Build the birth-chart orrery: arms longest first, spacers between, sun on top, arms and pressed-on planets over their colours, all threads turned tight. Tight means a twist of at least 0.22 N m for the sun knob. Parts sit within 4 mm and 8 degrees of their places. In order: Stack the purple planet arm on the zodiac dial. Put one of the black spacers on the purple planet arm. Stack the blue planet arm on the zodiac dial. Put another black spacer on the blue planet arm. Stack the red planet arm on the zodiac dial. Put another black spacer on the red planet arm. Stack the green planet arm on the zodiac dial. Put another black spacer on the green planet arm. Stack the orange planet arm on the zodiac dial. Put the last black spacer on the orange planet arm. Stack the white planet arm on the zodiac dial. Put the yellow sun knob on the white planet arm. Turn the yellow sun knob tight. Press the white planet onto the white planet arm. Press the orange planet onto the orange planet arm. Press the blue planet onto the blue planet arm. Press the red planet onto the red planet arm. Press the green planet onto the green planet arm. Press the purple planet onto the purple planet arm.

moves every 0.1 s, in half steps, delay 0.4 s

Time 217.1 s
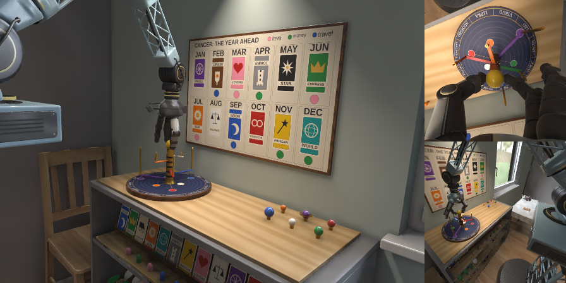C510 R461556568500600500466500594034t500470675i530599675m500527678r470603673e423402498

R498498499498608499500
R498498499498608499500
R498498499500608500500
R498498499500608500500
R498498499500608500500e448520527
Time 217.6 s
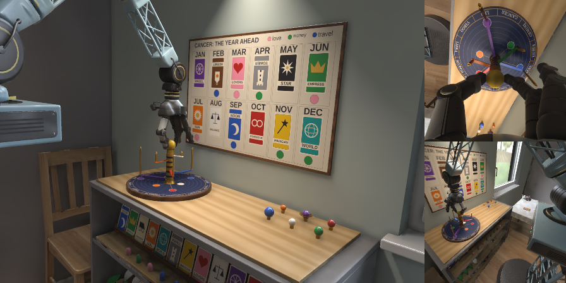C510 R461556568500600501558500582034t500470675i530595676m500527678r470607671e411403505

R498498499500606500500
R498496499500604500500
R498496499500604500500
R498498499500604500500
R498496499500602500500e454528526
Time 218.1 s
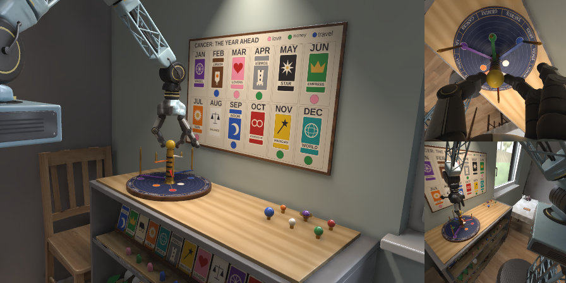C510 R461556568500600500600500500034t500470675i530595676m500527678r470608671e399407511

R500496500499600502500
R499496502499600502500
R498496499500600500500
R496498499500600500500
R497500500500598500500e459534520
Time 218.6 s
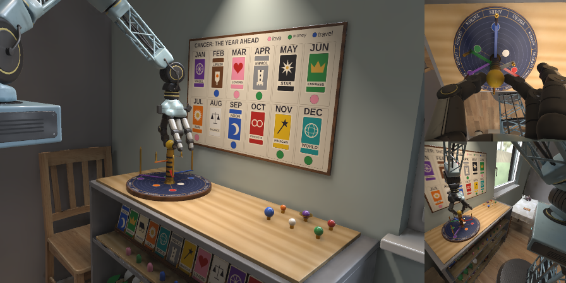C510 R461556568500600501554501416034t500470676i530595676m500527678r470608671e385415519

R500500500498596499500
R504500498498596499500
R504500498500588500500
R510502495500558500500
R512502492500520500500
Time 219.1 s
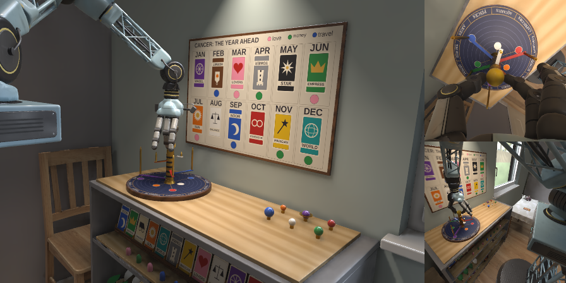C510 R460556568500600501471501404033t500471675i530595676m500527678r470608671e375422523

R512502489498488499500
R512502489498474499500
R512502489498480499500
hold
hold
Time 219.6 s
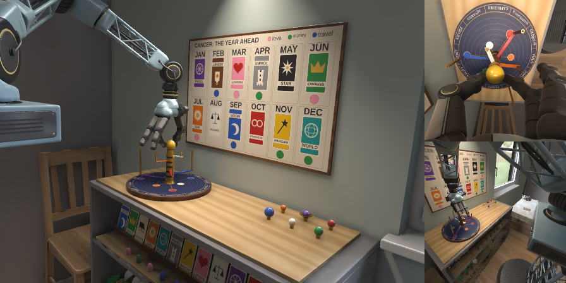C510 R459556569500600501431500428031t500471675i530595676m500525677r470608671e372425525

R512502492
hold
hold
Rt500510497m500484495
R511502491500498500500t500503499m500495499
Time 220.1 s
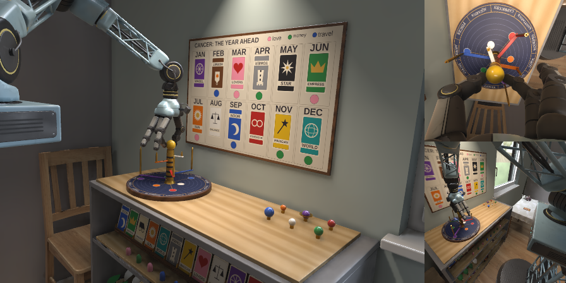C510 R459556569500600501439500421031t500471675i530595676m500525677r470608671e373425525

Rt500499500m500501500
hold
R509502492t500499500
R505496497m500499500e496504502
R503472497t500497500m500501500
R508448494498496499500t500494500i500511494m500505500r500506496
